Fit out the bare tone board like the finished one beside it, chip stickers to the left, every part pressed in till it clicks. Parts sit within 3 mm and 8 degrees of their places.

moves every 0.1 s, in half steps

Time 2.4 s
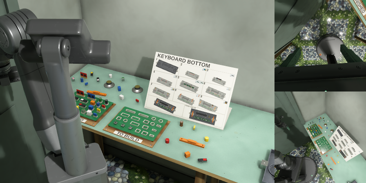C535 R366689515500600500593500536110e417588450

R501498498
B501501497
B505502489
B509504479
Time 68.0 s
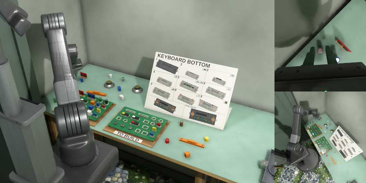C535 R397754657486591538593500536029e408634569

R500520497
R501510498
R501504498
hold
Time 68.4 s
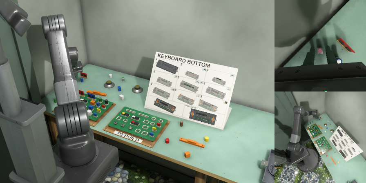C535 R397757657486591538593500536029e408636571

hold
R500498497500500500471
hold
hold
hold
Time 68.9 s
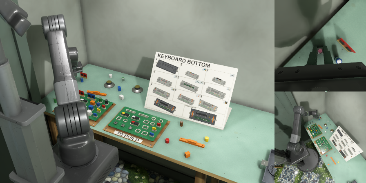C535 R397757657486591538593500536015e408636571

hold
hold
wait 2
R501476498
R504452493
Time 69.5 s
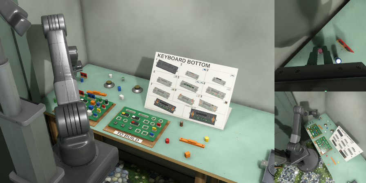C535 R397754657486591538593500536015e408635570

R518428473500494500500
R535418451500488500500
R554432428500484500500
R567460410499482502500
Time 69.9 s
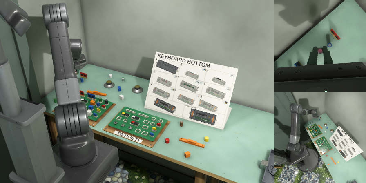C535 R406740645482591537590500544015e414621561

R572484401499482502500
R575496398498480499500
R575500398498480499500
R575500398500478500500
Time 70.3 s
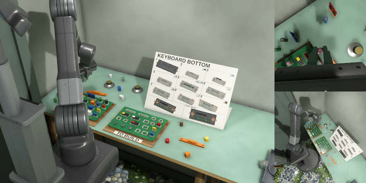C535 R422739624477591534582500557015e425610552

R576500397500478500500
R576498397498478499500
R575498398498476499500
R573500397497476500500
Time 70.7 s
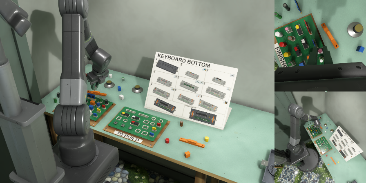C535 R439739602472591529571499570015e437603544

R576500397499478502500
R576500397500480500500
R575500398498480499500
R574502400498480499500
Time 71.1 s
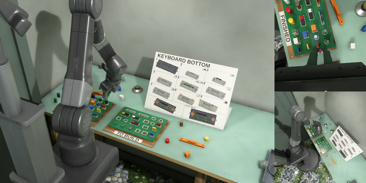C535 R455739580467591524559500580015e450600536

R574510400500482500500
R568522406500484500500
R553538427498486499500
R538548451498490499500
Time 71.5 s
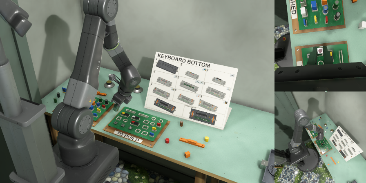C535 R468745563464591521550500587015e464601533

R519544475498494499500
R506530490
R500514497
R498504499
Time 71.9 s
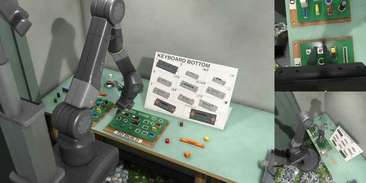C535 R470750560464591520549500587015e470606537

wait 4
R497500500
hold
hold
hold
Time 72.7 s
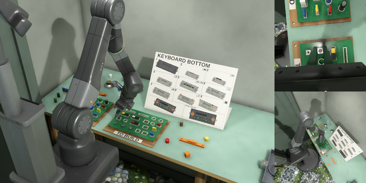C535 R470751561464591520549500587015e469606538

R498504499
R498508499
R500514500
R500516500
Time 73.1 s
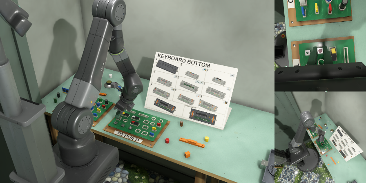C535 R470753561464591520549500587015e470608539

hold
R498502499
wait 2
R498506499
R498512499
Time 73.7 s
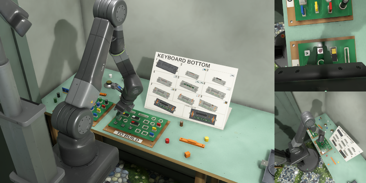C535 R470754561464591520549500587015e471609540

R496520499
R496524499
hold
hold
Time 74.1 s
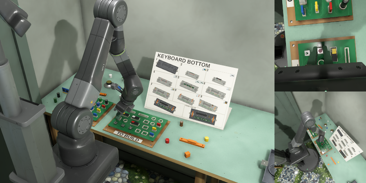C535 R470754561464591521549499587015e472609540

R498512499
R498500499498500499510
R498498499
hold
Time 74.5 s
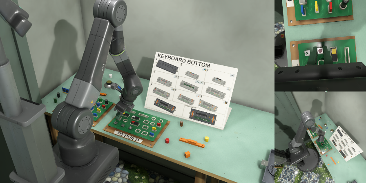C535 R470754561465591520549500587015e471609540

hold
hold
hold
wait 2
R500480497500500500504
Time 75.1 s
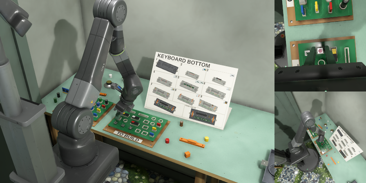C535 R470754561465591520549500587025e471609540

R499460504498502499500
R500446534498510496500
R502444568495518493500
R504460593494524492500
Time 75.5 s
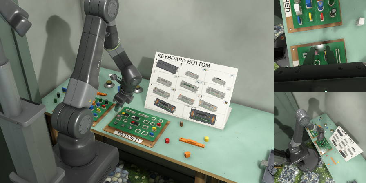C535 R470744568469593520555500584029e462602535

R503480606492528491500
R505494613491532489500
R504500615491534489500
R504500612491534489500
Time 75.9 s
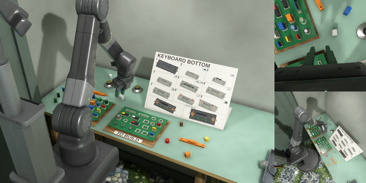C535 R471741593480596519572501569029e454605542

R505500610491536489500
R505500610488538490500
R504500609487536491500
R504500609488536492500
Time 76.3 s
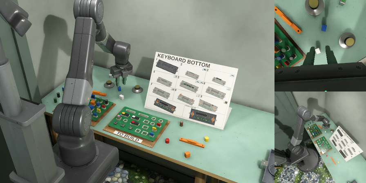C535 R472741617492599514588500548029e449613554

R504500609488536495500
R504502609488532495500
R503506606488530495500
R503518598490526496500
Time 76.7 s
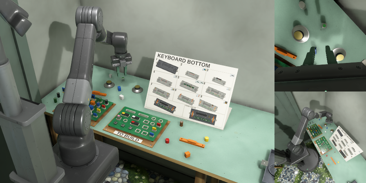C535 R472742641499600505597500525029e447629568

R502528584493522499500
R501532554496514499500
R500528524498508499500
R500514506
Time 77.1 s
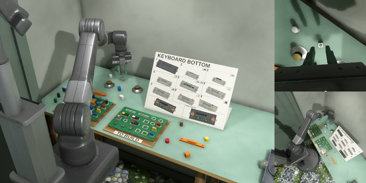C535 R472749654500600500599500513029e446644578

R501502498
hold
hold
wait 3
R501498496
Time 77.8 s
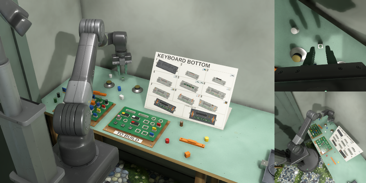C535 R473750654500600500599500513029e446645578

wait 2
R501498498
hold
R500506497500502500500
R501518496500504500500
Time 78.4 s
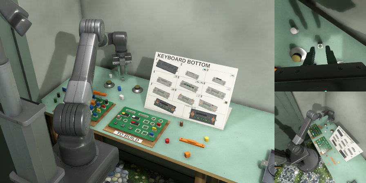C535 R473750654500600500599500512029e446645578

R501528496
R500530497
R500526497
R500516497
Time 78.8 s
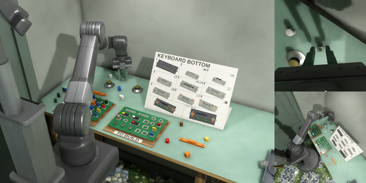C535 R473757654500600500599500511029e447648580

R501508498
hold
hold
R500498497500500500471
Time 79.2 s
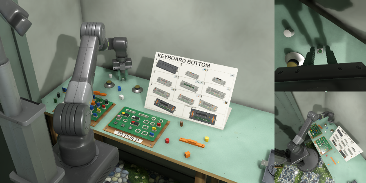C535 R473758654500600500599500511029e447649580

hold
hold
hold
hold
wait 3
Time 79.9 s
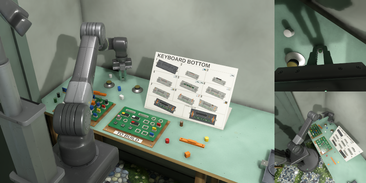C535 R473758654500600500599500511015e447649580

R500476497
R501454493500502500500
R505428470500506500500
R511418441500510500500
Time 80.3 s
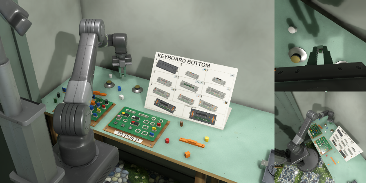C535 R473749652500600500600500509015e446642577

R518432412502514501500
R521460391499516502500
R523482379499516502500
R521494375500516500500
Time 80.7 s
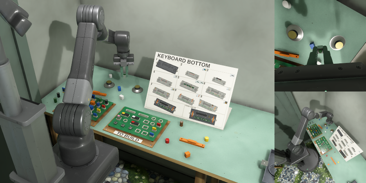C535 R477739630500600500600500498015e449622563

R521498375498518499500
R522498376498518499500
R522500376500520500500
R521500375499520502500
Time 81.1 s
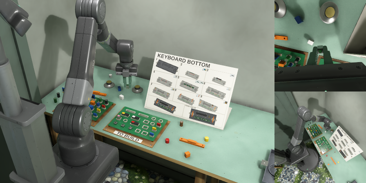C535 R482739603500600501599500484015e452610550

R521498378497520500500
R521498378498518499500
R521498378500518500500
R522498376500518500500
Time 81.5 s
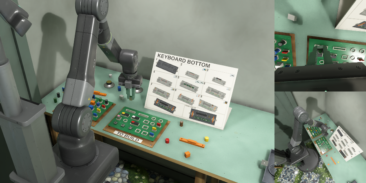C535 R487739576500600501595500470015e455602538

R522500376498518499500
R520502377498518499500
R520510379500516500500
R519520387500514500500
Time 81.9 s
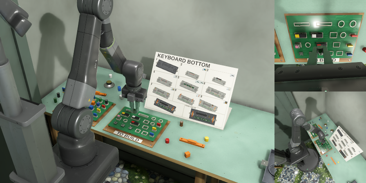C535 R492740550500600501591500457015e461597528

R515536412497510500500
R510546443497508500500
R504542471
R501530490
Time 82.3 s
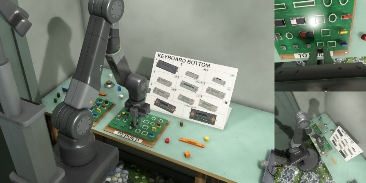C535 R495749536500600500588500452015e470601530

hold
R498504499
hold
hold
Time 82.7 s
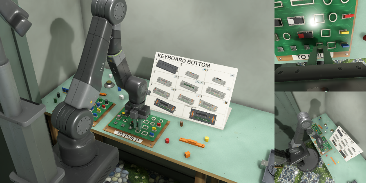C535 R494751536500600500588500452015e471603531

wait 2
R497498500
hold
R497500500
hold
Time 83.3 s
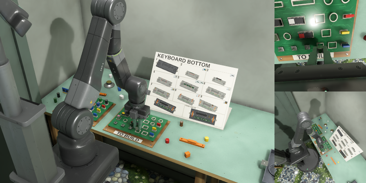C535 R494751536500600500588500452015e471603531

hold
hold
R500504500
R500508500
R498510499
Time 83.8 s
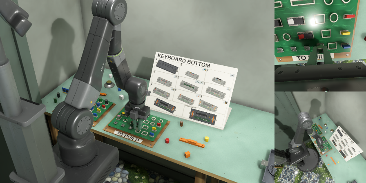C535 R494752536500600500588500452015e471604532

R498512499
R498514499
R498516499
R498518499
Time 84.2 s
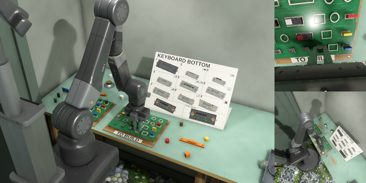C535 R494755536500600500588500452015e473606535

R497524497
hold
R497526497
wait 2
R498512499
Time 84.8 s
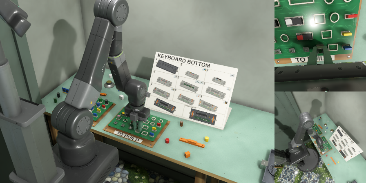C535 R494755536500600500588500452015e473606535

R498500499500502500510
R498498499
R498498499500500500500
hold
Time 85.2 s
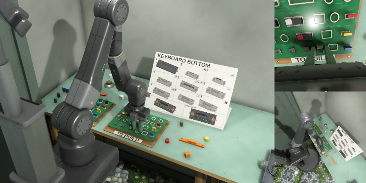C535 R494754536500600500588500452025e473606534

hold
hold
R498482499500500500504
R504462495500502500500
R525448480500510500500
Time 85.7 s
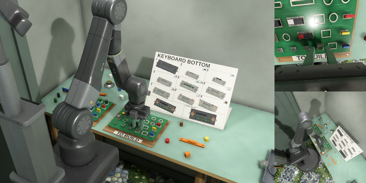C535 R495751536500600500587500451029e471603531

R551444459500518500500
R571458445500524500500
R582478439500528500500
R586494437500530500500
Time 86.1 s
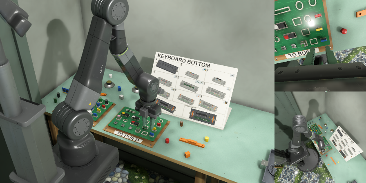C535 R509742525500600500578500437029e475598517

R588498436500532500500
R588500436498532499500
R588502436498532499500
R588504436498532499500
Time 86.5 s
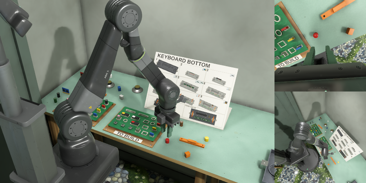C535 R528742512499600501561501421029e486601508

R586508434498530499500
R578520441498524499500
R566530451498520499500
R542532470498514499500
